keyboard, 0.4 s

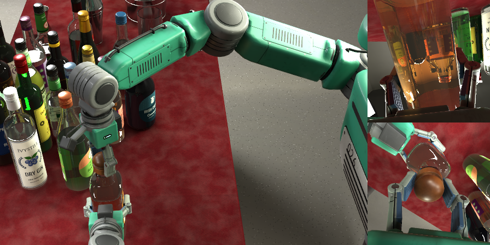R -168 837 805, 0 100 0, -59 0 81, 42. L -169 970 807, -10 34 94, -99 0 -10, 73. Base. Camera 1068, 1 66 75, 100 -1 0

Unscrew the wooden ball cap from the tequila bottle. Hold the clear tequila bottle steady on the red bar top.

R> r18 w1 e4 x10 L> s1 z40
